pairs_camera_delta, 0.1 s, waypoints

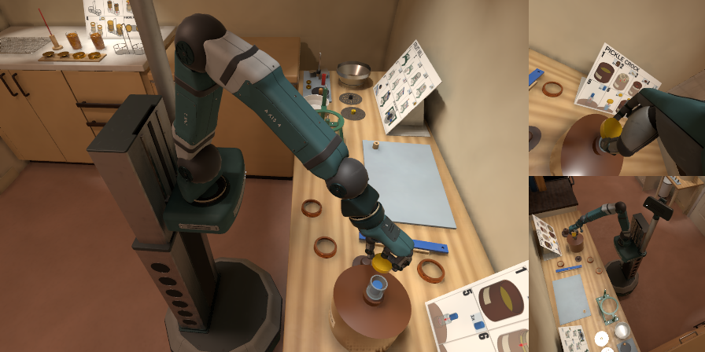R 259 184 672, 4 71 71, 82 38 -42, 23, tips 15 20 124, 15 71 125, 6 44 63. Base. Camera 872, -4 -71 -70

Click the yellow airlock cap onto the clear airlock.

position x=-11 y=+26 z=-16 rotation rx=+0.0 ry=+2.1 rz=+2.1 grip=-15 thumb thumb_x=+1 thumb_y=+17 thumb_z=-3 index index_x=+2 index_y=-15 index_z=-4 middle middle_x=+0 middle_y=+0 middle_z=+0 | base forward=+0 left=+0 turn_left=+0.0
